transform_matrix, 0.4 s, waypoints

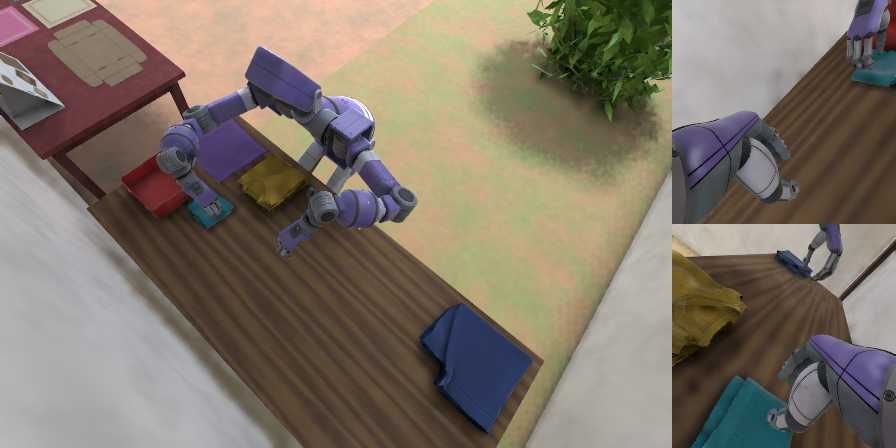R 578 -31 81, 0 -2 -100, 0 100 -2, 43, tips 15 18 124, 21 76 125, 4 76 125, -13 77 121. L 508 318 162, 0 0 -100, -94 34 0, 31, tips 15 -24 124, 21 -70 126, 4 -70 125, -12 -70 121. Base. Camera 774 669 1196, -37 -26 -89, -67 74 6
right matrix: -1.000 -0.004 0.002 0.578 -0.004 1.000 -0.017 -0.031 -0.002 -0.017 -1.000 0.081; gripper: 0.043; thumb: 0.015 0.018 0.124; index: 0.021 0.076 0.125; middle: 0.004 0.076 0.125; ring: -0.013 0.077 0.121
left matrix: -0.337 -0.941 0.001 0.508 -0.941 0.337 -0.001 0.318 0.000 -0.002 -1.000 0.162; gripper: 0.031; thumb: 0.015 -0.024 0.124; index: 0.021 -0.070 0.126; middle: 0.004 -0.070 0.125; ring: -0.012 -0.070 0.121
base: 0.000 0.000 0.000

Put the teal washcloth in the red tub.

right matrix: -1.000 -0.004 -0.001 0.576 -0.004 1.000 0.000 -0.020 0.001 0.000 -1.000 0.029; ring: -0.013 0.076 0.121
left matrix: -0.335 -0.942 0.001 0.508 -0.942 0.335 -0.002 0.318 0.001 -0.002 -1.000 0.162; middle: 0.004 -0.070 0.126; ring: -0.012 -0.070 0.122
